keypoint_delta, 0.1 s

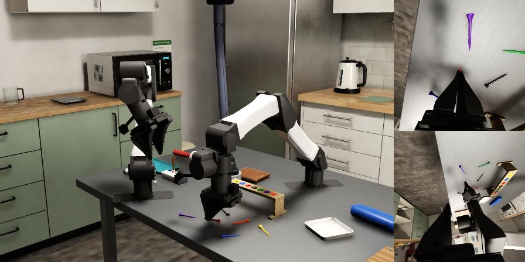R -129 381 1252, 49 84 -23, 59 -12 80, 42. L 25 556 1197, 0 100 -2, 55 2 84, 3. Camera 577, 0 24 97, 100 1 0

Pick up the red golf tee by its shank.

R500500500500500500500500500 L504464521490500481492498491
